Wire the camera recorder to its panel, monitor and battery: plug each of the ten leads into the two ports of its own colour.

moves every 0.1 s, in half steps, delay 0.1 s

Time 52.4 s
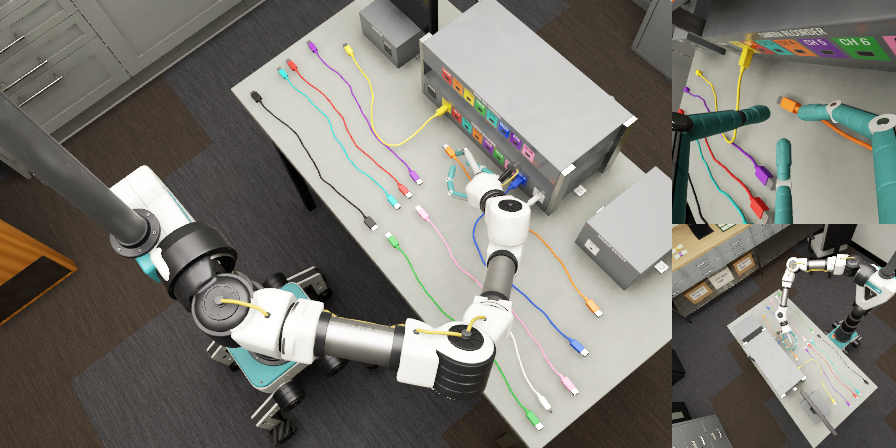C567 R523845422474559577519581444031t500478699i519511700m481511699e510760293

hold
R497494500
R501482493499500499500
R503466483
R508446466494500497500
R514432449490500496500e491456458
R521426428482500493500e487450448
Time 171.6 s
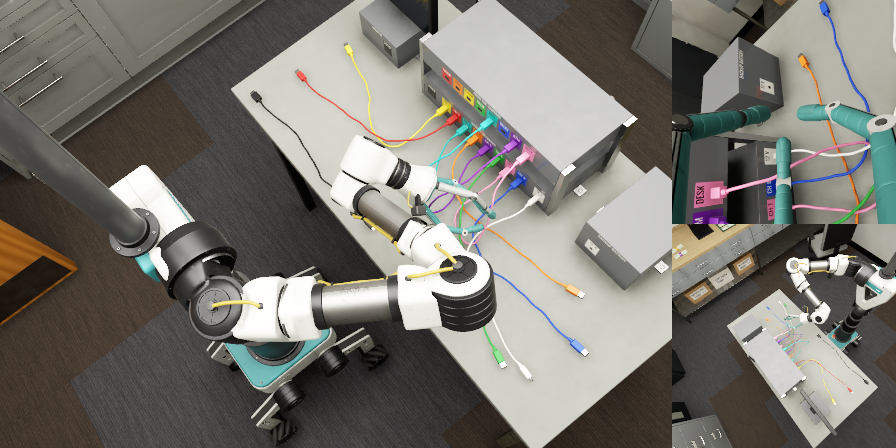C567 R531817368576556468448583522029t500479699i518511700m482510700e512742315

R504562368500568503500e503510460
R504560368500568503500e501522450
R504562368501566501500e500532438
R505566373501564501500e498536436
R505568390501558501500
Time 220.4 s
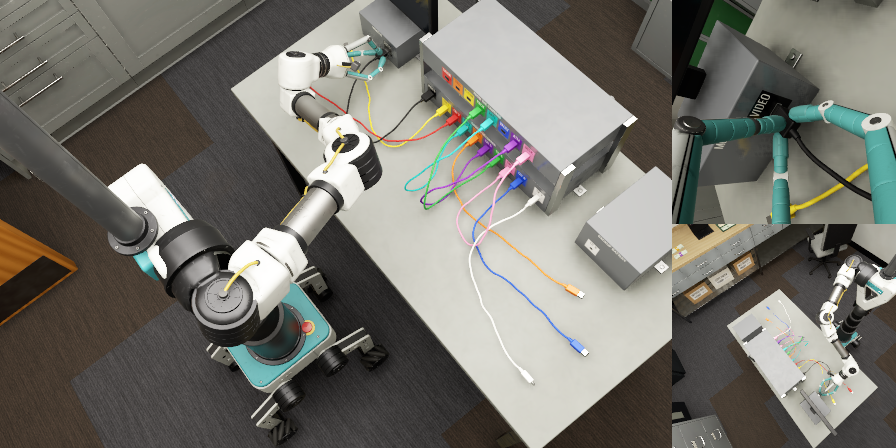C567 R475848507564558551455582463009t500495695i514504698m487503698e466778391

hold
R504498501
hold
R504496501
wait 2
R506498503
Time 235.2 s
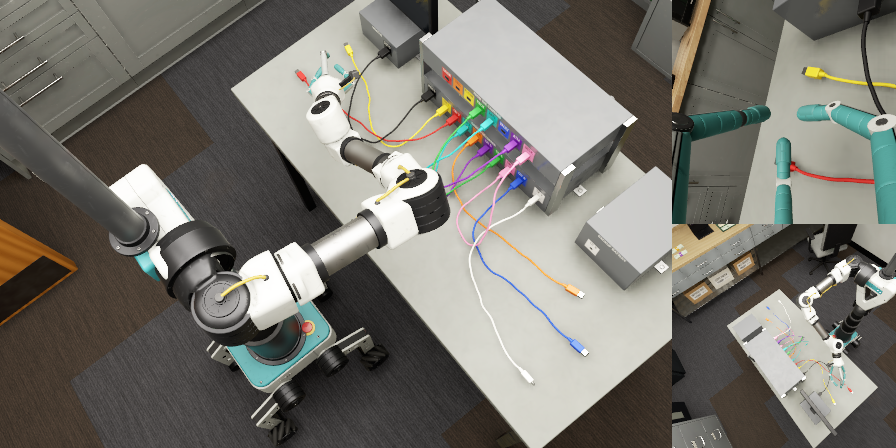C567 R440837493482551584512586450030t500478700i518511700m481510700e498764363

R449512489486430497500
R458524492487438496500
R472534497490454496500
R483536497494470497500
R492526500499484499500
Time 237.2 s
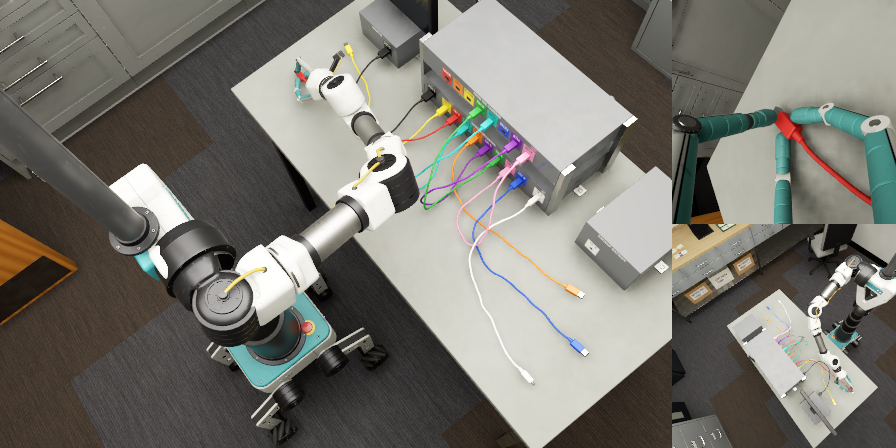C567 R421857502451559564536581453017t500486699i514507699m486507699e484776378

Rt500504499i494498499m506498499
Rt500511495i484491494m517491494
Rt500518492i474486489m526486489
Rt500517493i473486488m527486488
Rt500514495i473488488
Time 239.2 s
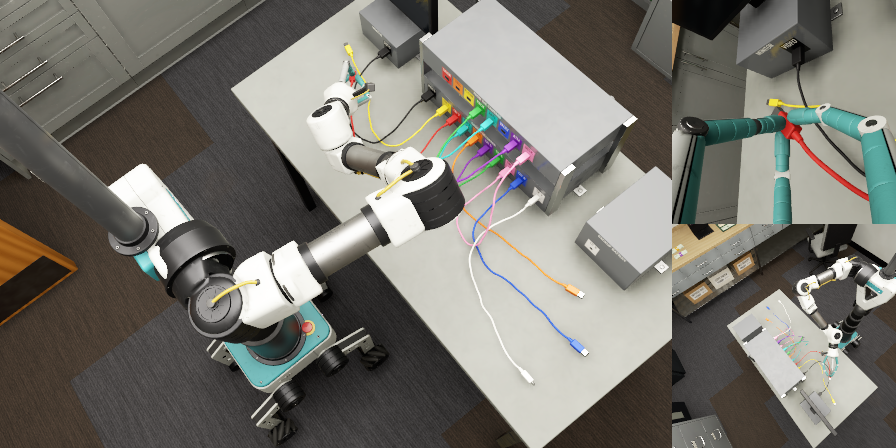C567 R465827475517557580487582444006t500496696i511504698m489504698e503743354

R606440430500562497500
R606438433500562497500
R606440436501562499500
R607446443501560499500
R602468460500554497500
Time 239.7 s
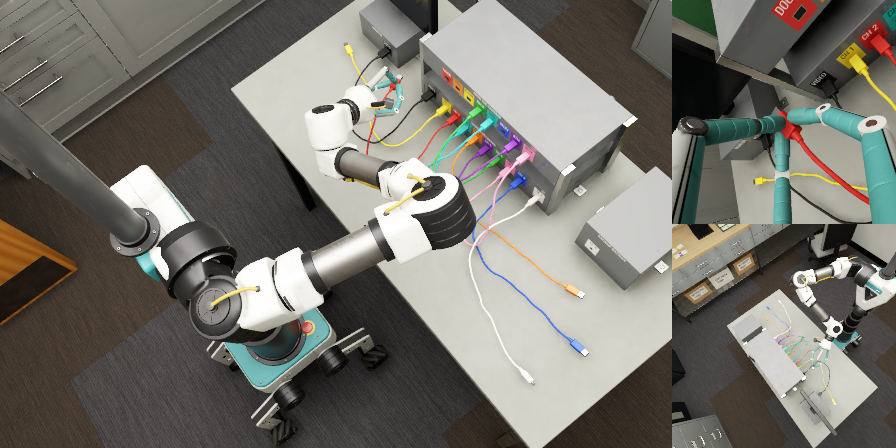C567 R494813458553557563462582458006t500496696i511504698m489504698e506737346

R590488480500548497500i470491487m530490487
R568510500500534497500
R547520510500522497500
R524518510500512497500t500510497m531491486
hold
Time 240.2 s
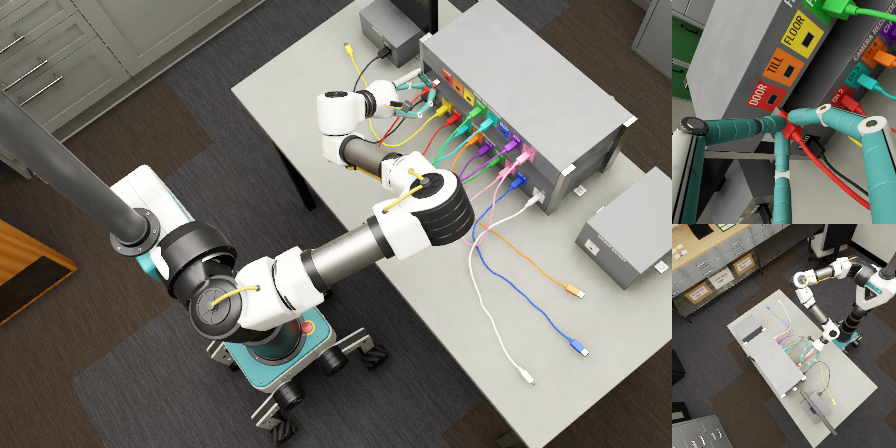C567 R507815457566556551456583466005t500496696i511505698m489505698e505739350

hold
hold
R506498506503500500500
R513498510
R516498513
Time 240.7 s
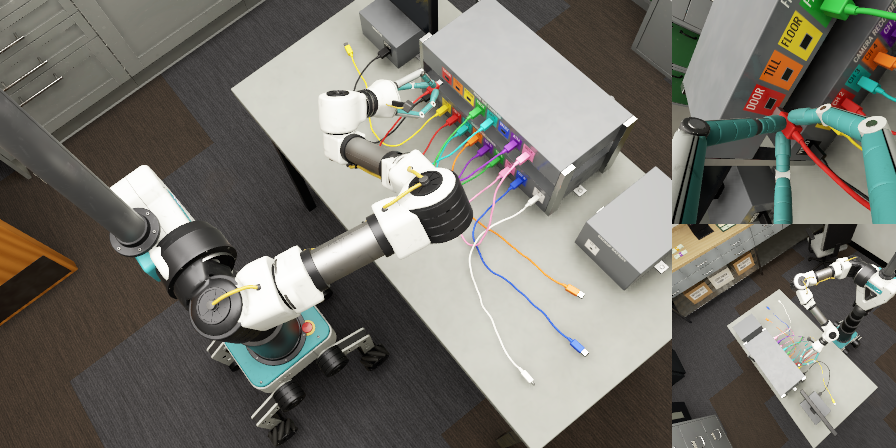C567 R509816458566555550456583467005t500496696i511505698m489505698e505740350

R513498510t500508497i470491487
R509498508
R507496507
R506496506
R504498507m530491486
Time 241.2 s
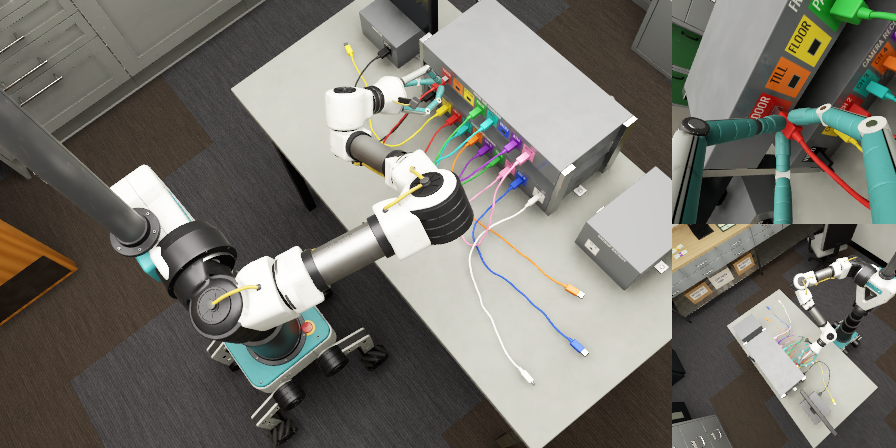C567 R511816459566555551456583467006t500496696i511505698m489505698e505740350

R507498507
R509498508
R511496508t500507497e501496499
R513496510i469491487e500494497
R513496510t500506498
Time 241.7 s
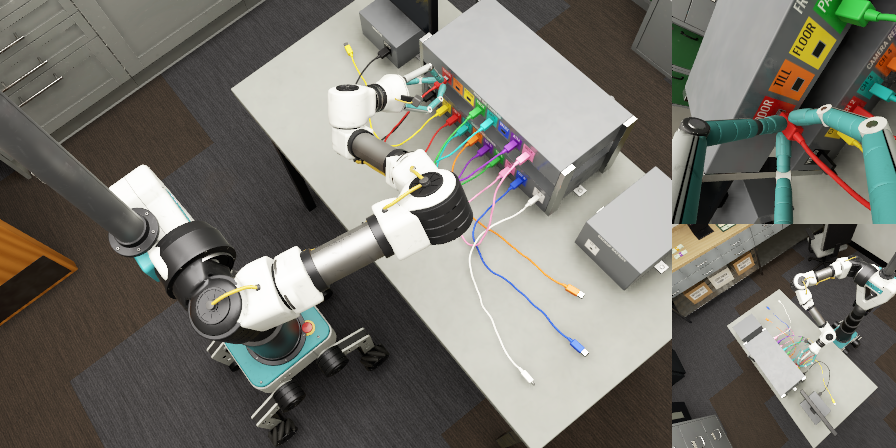C567 R513815460566555551456583467005t500497696i511506698m489506698e504739350

R514500508m531490486
hold
hold
R511498508t500504499
Ri469489486
hold
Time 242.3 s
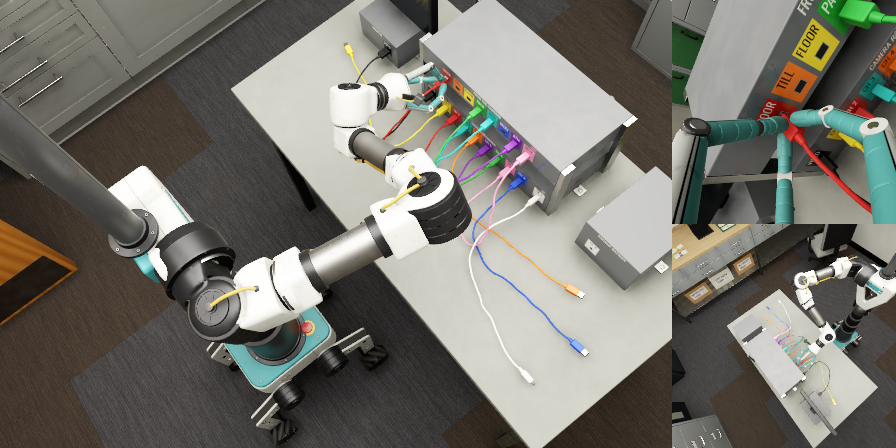C567 R513815461566556551455583467006t500498696i511508698m489508698e504739350

Rt500503499i476492490m524492490
R506500506t500501500i492497498m508497498
R501500501t500499500i500500501m499500500
R496502499t500498500i501500500m499500500
R492502497t500497500i501500500m499500500
R489502494t500497500i501501499m499501500
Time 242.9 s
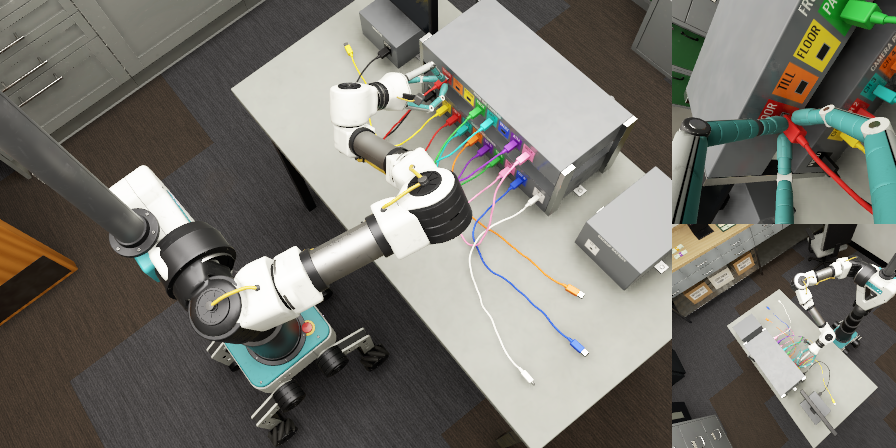C567 R513816461566555551456583467010t500496696i513508699m486508699e504739350

R487500493501500499500t500492501i504503500m497503500
R482504490507500490500t500487502i505503500m496503500
R476510485514500480500t500492504i500499501m501499501
R469516483518500473500t500499502i497497500m503497500e501560510
R467518482520500472500t500508499i490493497m510493497e503580506
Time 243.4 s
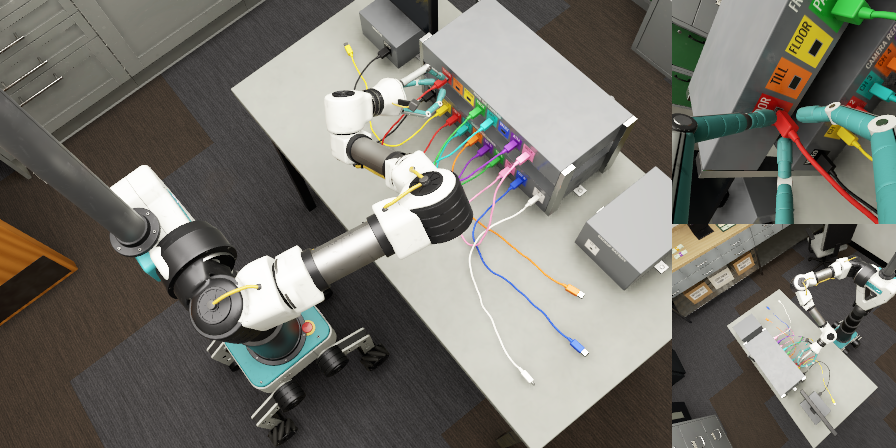C567 R511817459570548553461588471022t500484699i516510699m484510699e505744352

R476512487514500480500t500501500i498499500m502499500
Rt500502500i497498500m503498500
Rt500505499i495497499m505497499
Rt500498501i500500501m500500501
Rt500499501i501501501m499501501
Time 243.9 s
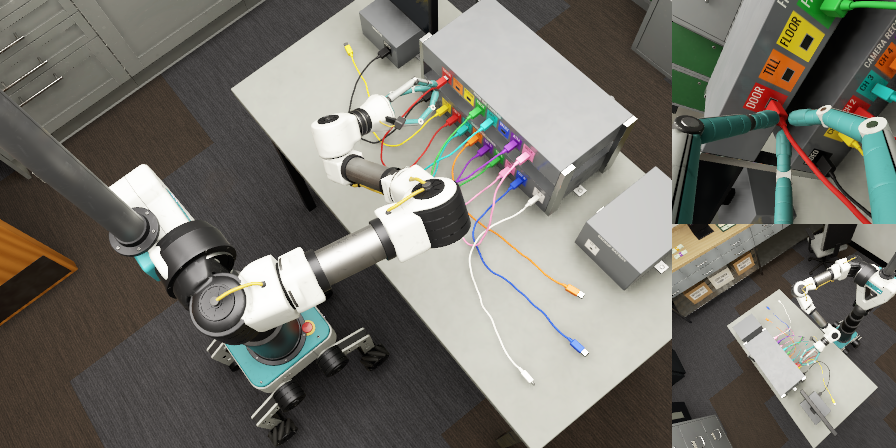C567 R508818457574536556471593478006t500490698i508504698m492505698e504752352

R497500500t500504499i496498499m505497498
Rt500511496i487493495m513492495
Rt500513495i484491493m516491493
Rt500510496i489494495m512493495
Rt500510497i488493495m513492495
R500498503t500512496i487492494m514491494
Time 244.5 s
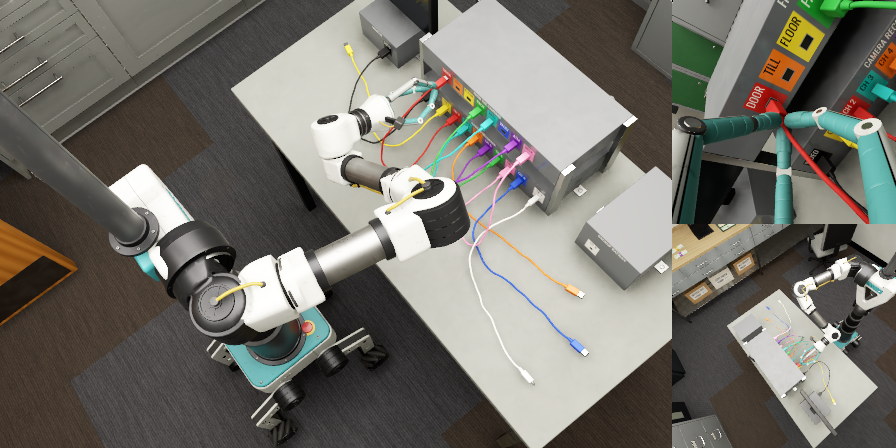C567 R508818457574536556471593479003t500491698i506504698m493504698e504752353

R504496504
R510494507i486492494
R516490510
R521488513
R527486515
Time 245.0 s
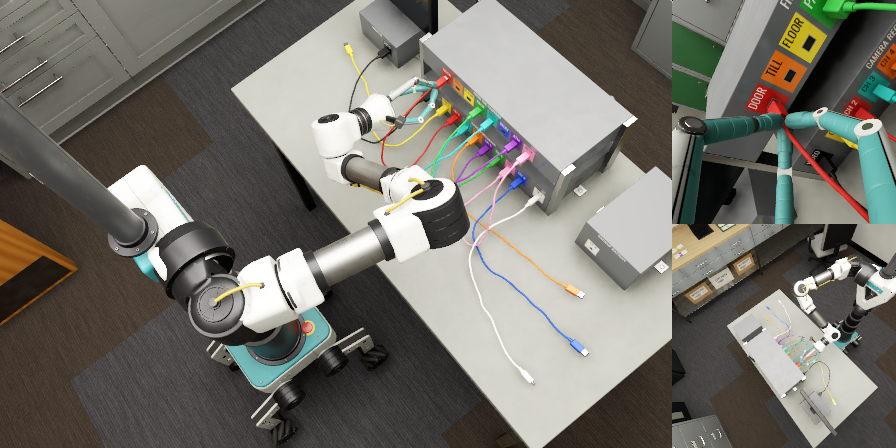C567 R508817457574536557471593478003t500493697i506505698m493505698e505751352

R530488518
R530490518501500499500
hold
hold
hold
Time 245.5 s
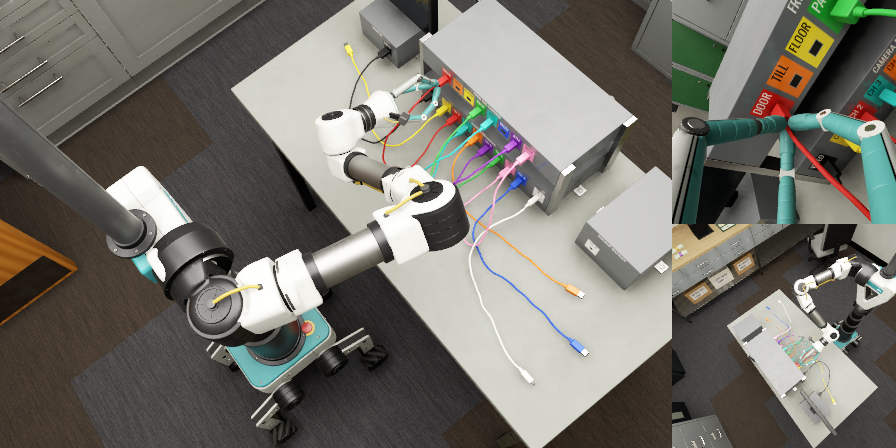C567 R510816458573537557471593478003t500497696i506508698m493508698e505751351

R509494506t500504499i488489495m512489495
R497496500t500497501i496493498m505493498
R492498497t500490503i505498501m496498500
R492494497t500488503i508501502m493501501
R492492497t500489503i508503502m492502501
R490492496t500496501i504502501m495502501
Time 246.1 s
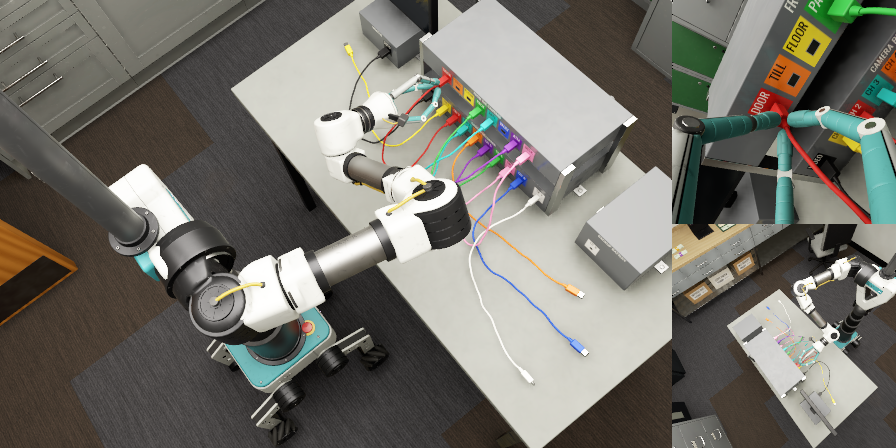C567 R509816458574536557471593478015t500485699i512507699m488507699e505751352

R489486494m499501500
R486478492t500498500i502501500m498501500
R483466492500496500500t500495500i505503500m496503500
R479456493499490501500
R466450506496480504500
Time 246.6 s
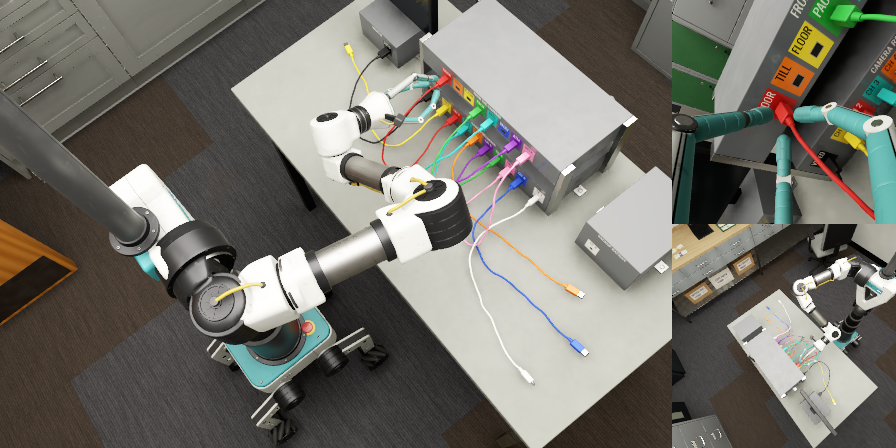C567 R507812456573536558472593478028t500479700i518510700m482510699e506748350

R451452521494470506500e507448473
R434470550493458507500m499500500
R422496572490452507500
R415526588490448507500
R413548594490446507500
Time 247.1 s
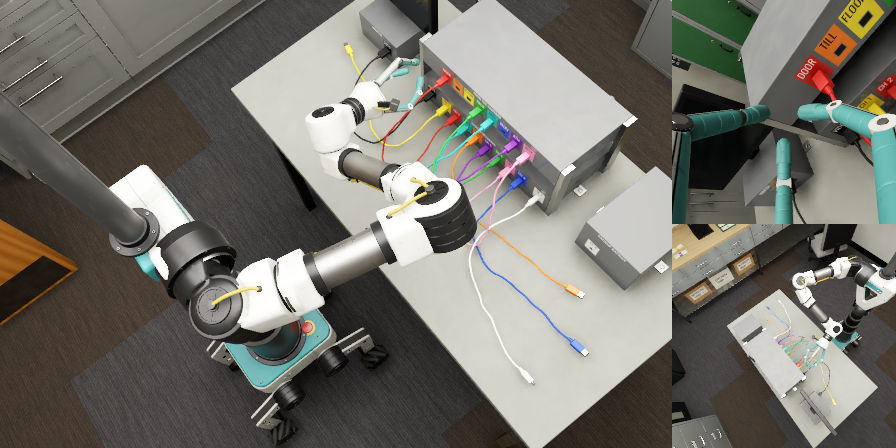C567 R492808468551543574476590465032t500478700i519511700m481511699e505741349

R415566594489446506500
R418576591489448506500
R420580589489448506500e482540544
R420580592487448504500e475542554
R418576594489448503500e468540561
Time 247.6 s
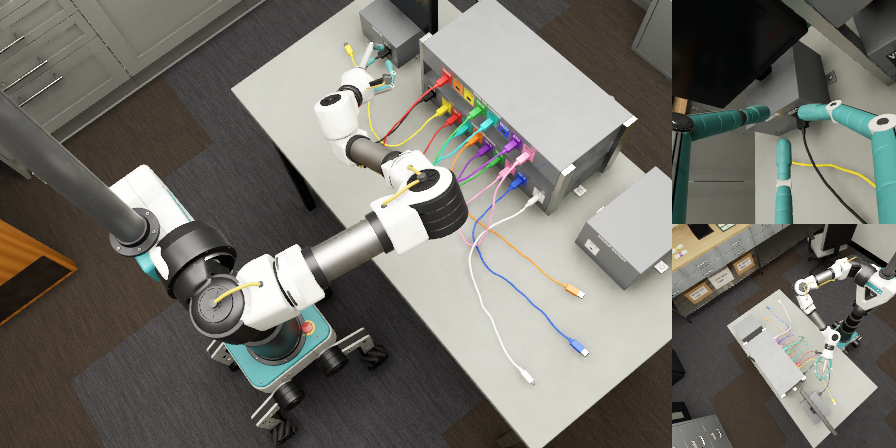C567 R474823487522551584487586451032t500478700i519511700m480511699e502749358

R420574592487448501500
R431572578489452500500
R446568562492460500500
R465562538494472500500
R479550521496482501500
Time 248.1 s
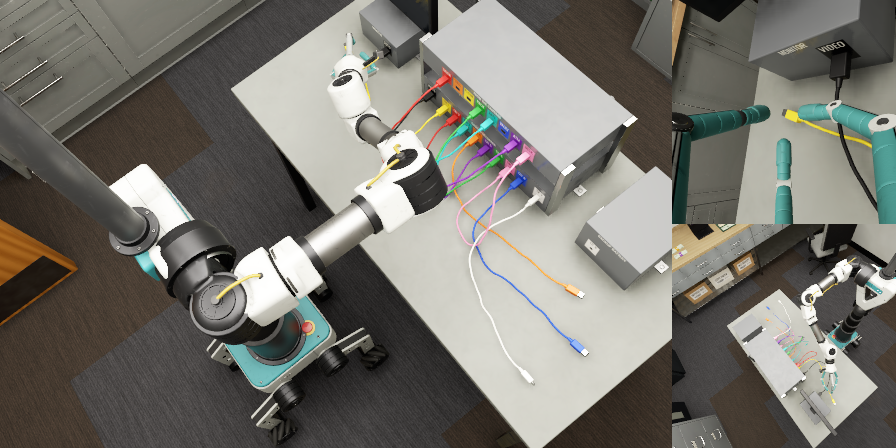C567 R457841505491558581506582442032t500478700i519511700m480511699e494758371

R489530509497490500500
hold
hold
hold
hold
R496510516
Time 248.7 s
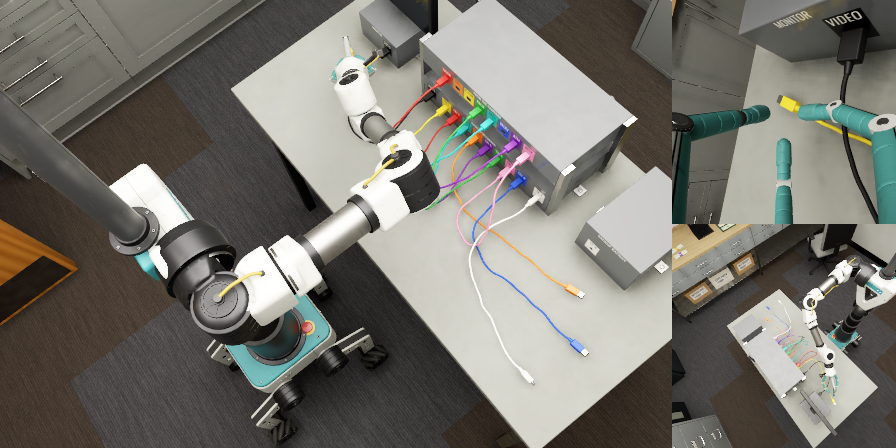C567 R456845506488559580509581442032t500478700i519511700m480511699e493761372

R493522533
R489540557
R486550568
R486550562501502499500
R489540548t500504500i497498500m502499500
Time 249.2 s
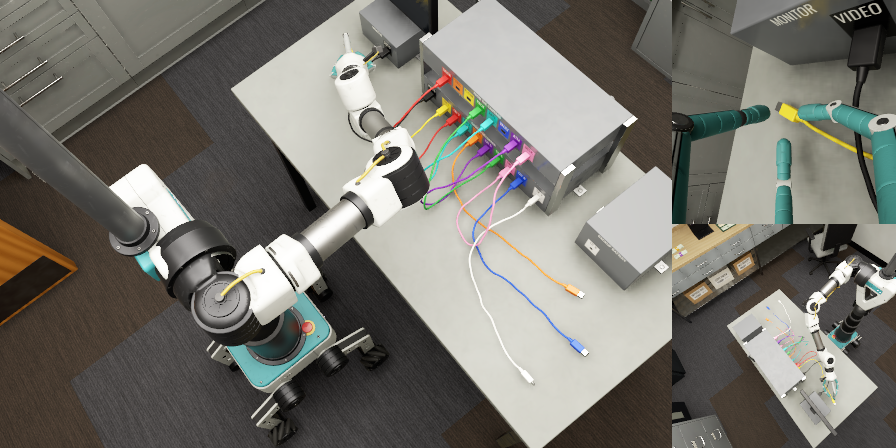C567 R455852515487559580509581442032t500478700i519511700m480511699e484770380

R493526527t500503499i496498499m503498499
R496514513t500509497i489494496m511494497
R499508504t500504500i496498500m503498500
Ri498499501m502499501
Rt500501502i503503502m497503502
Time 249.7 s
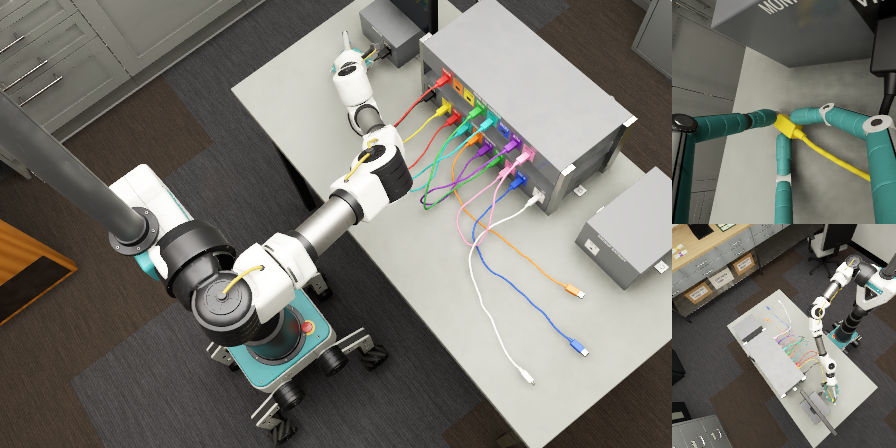C567 R454857520489559580509581442017t500485699i513506699m486507699e480774382

Rt500504500
Rt500504498i494498498m505498498
Rt500511496i482491494m516491495
Rt500517493i473486489m525486490
Rt500517493i473487488m526486488
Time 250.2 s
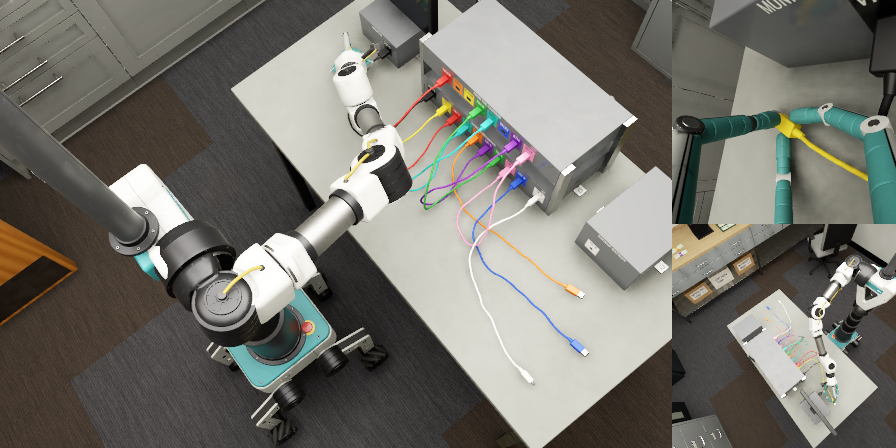C567 R454857520489559580509581442007t500494697i511503698m488504699e480774382

Rt500515494i473487488m527487488
R497496500
R500488492501502501500
R503478480501506501500i473488488
R513464459501514501500
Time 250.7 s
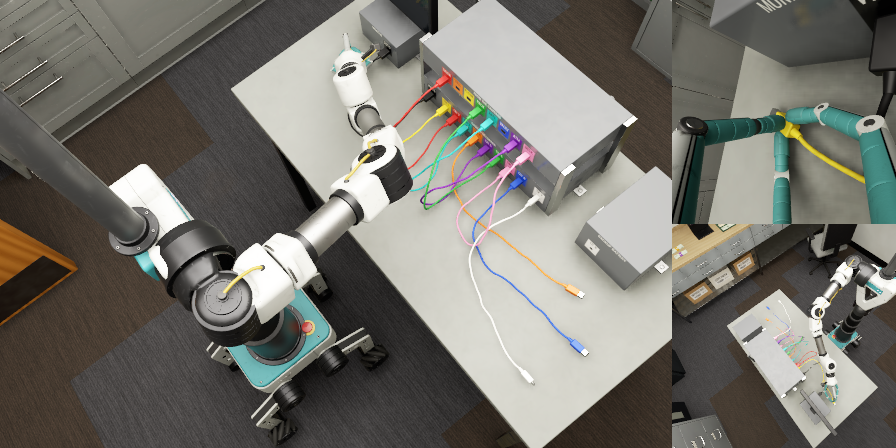C567 R454856518490558580507581442005t500495696i511502698m489504698e482773381

R527450439500522500500
R542438415500530500500
R558432399501534499500
R568428389501538499500
R572424391501538499500
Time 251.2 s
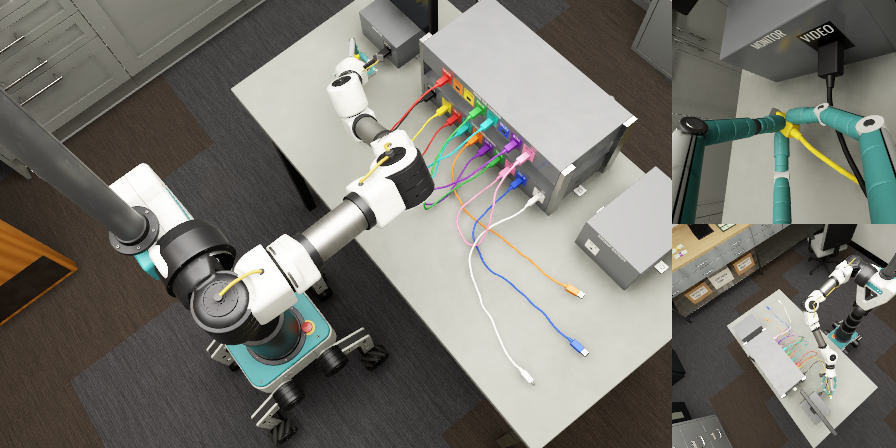C567 R464845503505558582497582442005t500495696i511502698m488504698e495759369

R572418394500538500500
R569414397500538500500
R568408401500538500500
R566406402501536499500
R566406402501536499500
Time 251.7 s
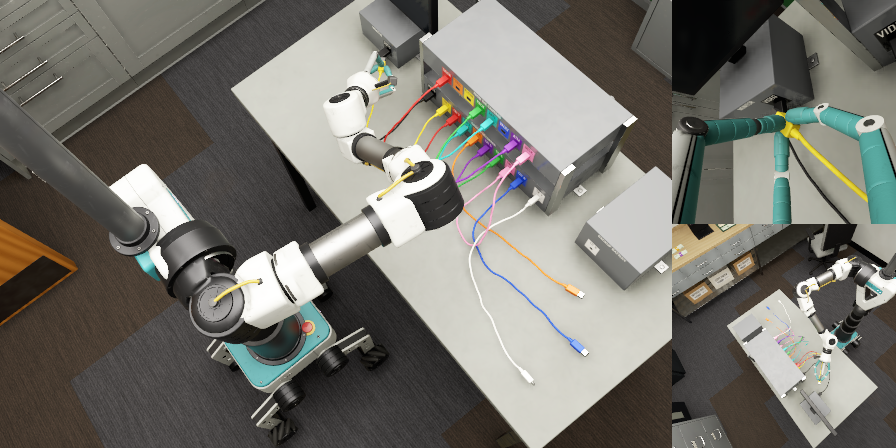C567 R483824478530557577479582447005t500495696i511502698m489504698e503742353

R569412399501538499500e524442419
R572420397501540499500e525474415
R576434392499542499500e527486411
R582458389499544499500e522494418
R585480392500544497500e515498433
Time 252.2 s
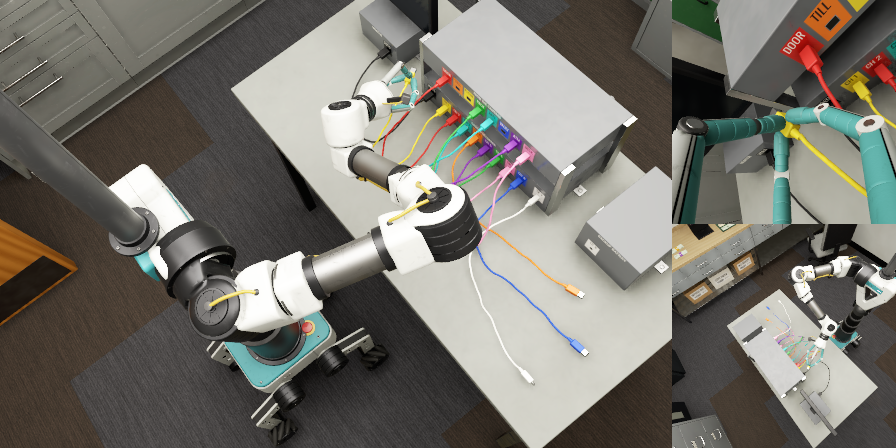C567 R501809454551556565465583456005t500495696i511502698m489504698e509734335

R583508414500540497500
R579530443500534497500e511538472
R564542476500526497500e514560489
R544540498501518499500e508556503
R523524506e507536504
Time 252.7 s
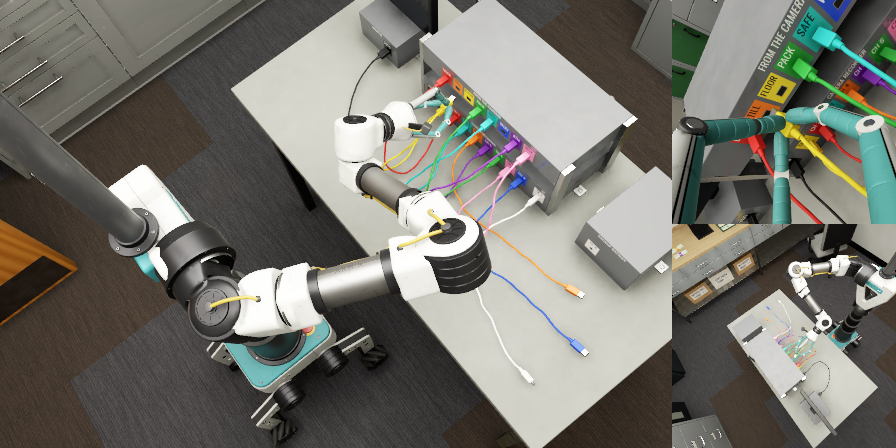C567 R517813441565555552457583465005t500495696i511502698m489504698e511741329

Re504516501
hold
hold
R501498507500514503500
R507500513503524506500
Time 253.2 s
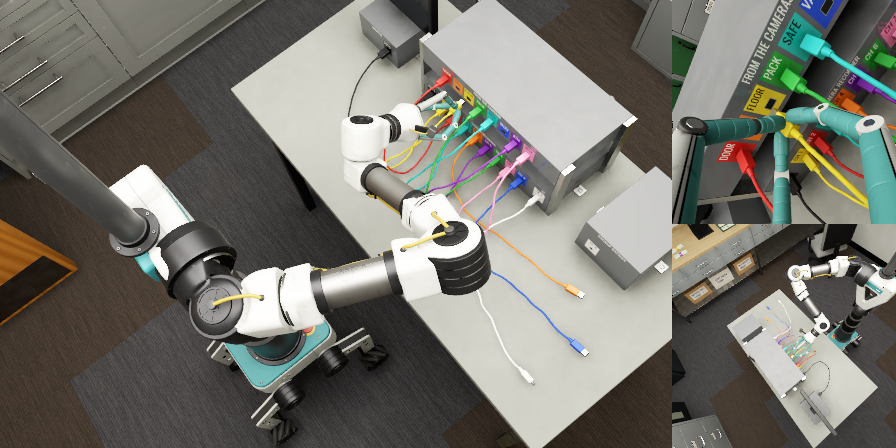C567 R520816442567555550455583468005t500495696i511502698m489504698e511743331

R509500517503522506500
R509500514
R507498507500504500500
R507496504
R506496506
